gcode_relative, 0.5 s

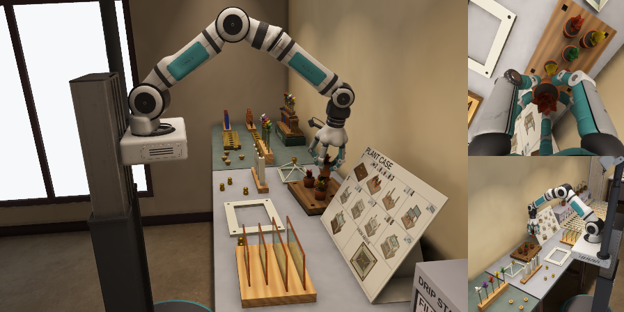R 644 -68 1000, -11 19 -98, 89 -43 -18, 41, tips 0 -27 146, 26 -8 146, 17 23 146, -17 24 146, -27 -9 146. Base. Camera 159 -1187 1430, 14 94 -31, 99 -16 -5

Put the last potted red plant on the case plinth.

G91 G1 X52.0 Y29.2 Z-76.4 A0.9 B0.4 C-7.3 S26.7
